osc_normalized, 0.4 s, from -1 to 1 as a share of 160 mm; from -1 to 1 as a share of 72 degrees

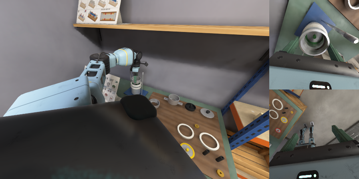R 432 -259 483, 0 -1 -100, 0 -100 1, 110. L 403 701 177, 0 0 -100, -57 -82 0, 89. Base. Head 64 38. Camera 85 78 598, 34 71 -62, 90 -44 0

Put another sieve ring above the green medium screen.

[0.000, 0.000, 0.000, 0.000, 0.000, 0.000, -1.00, 0.002, -0.010, -0.031, 0.000, 0.000, 0.000, -0.48, 0.000, 0.000, 0.000, 0.000, 0.000]
